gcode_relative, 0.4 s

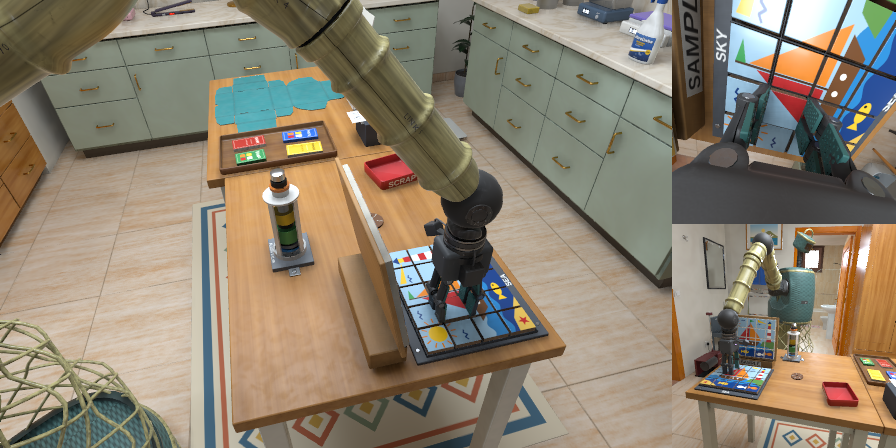R 728 -658 38, 0 0 -100, 83 -55 0, 45. Base. Camera 238 -891 653, 53 57 -63, 70 -71 -6

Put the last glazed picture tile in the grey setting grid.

G91 G1 X0.1 Y0.3 Z-0.1 A0.0 B0.0 C0.0 S55.2
